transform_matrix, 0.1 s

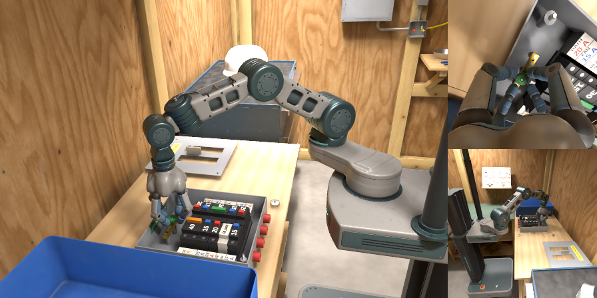R 591 192 69, 0 0 -100, -96 27 0, 33, tips 0 -26 158, 26 0 158, 0 26 157, -26 0 157. Base. Camera 202 931 704, 26 -84 -47, -96 -26 -6
matrix: -0.273 -0.962 -0.001 0.591 -0.962 0.273 -0.003 0.192 0.003 0.000 -1.000 0.069; gripper: 0.033; thumb: 0.000 -0.026 0.158; index: 0.026 0.000 0.158; middle: 0.000 0.026 0.157; ring: -0.026 0.000 0.157
base: 0.000 0.000 0.000

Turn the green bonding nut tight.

matrix: 0.186 -0.983 0.000 0.592 -0.983 -0.186 -0.003 0.192 0.003 0.000 -1.000 0.067; gripper: 0.022; thumb: 0.000 -0.020 0.158; index: 0.020 0.000 0.158; middle: 0.000 0.018 0.157; ring: -0.018 0.000 0.157
